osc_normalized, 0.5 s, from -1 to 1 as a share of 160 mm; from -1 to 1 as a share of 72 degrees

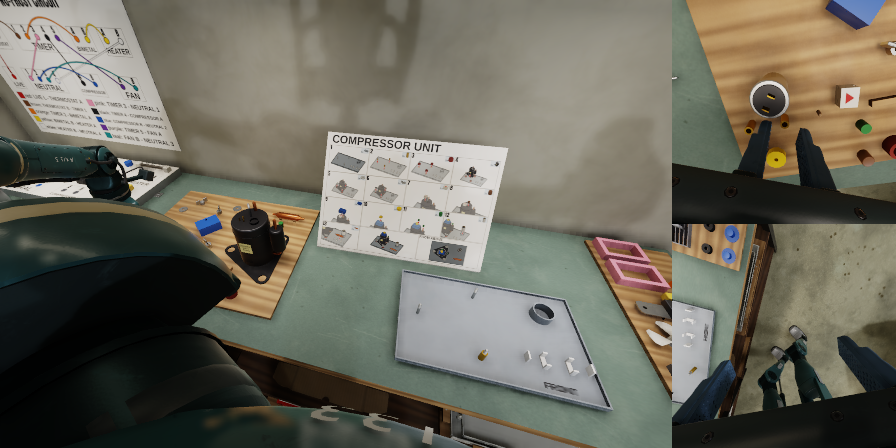R 368 -331 281, -1 0 -100, -57 -82 0, 110. L 160 757 67, 0 0 -100, 5 -100 0, 28. Base. Head 41 41. Camera 93 55 554, 57 49 -66, 65 -76 0

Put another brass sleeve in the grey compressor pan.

[0.000, 0.000, 0.000, 0.000, 0.000, 0.000, -1.00, -0.011, -0.009, -0.121, 0.000, 0.000, 0.000, 0.49, 0.000, 0.000, 0.000, 0.000, 0.000]
